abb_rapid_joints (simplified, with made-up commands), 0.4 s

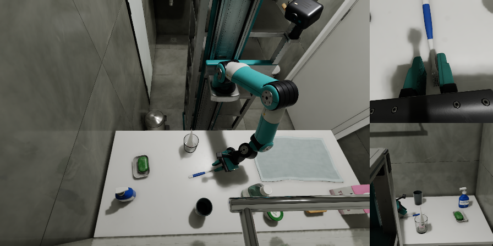R joints -14 56 114 42 8 83, 657 -175 58, 15 -64 -75, -97 -23 0, 21. Torso joints 914. Camera 890 -394 915, -51 7 -86, 6 100 4
MoveAbsJ [-13.7,55.8,113.9,41.6,7.9,83.4], v10, fine, tool0;
g_MoveTo 20.8;
Set_torso [913.9];

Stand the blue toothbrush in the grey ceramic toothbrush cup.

MoveAbsJ [-10.1,61.2,110.8,41.1,3.9,82.2], v150, fine, tool0;
g_MoveTo 16.8;
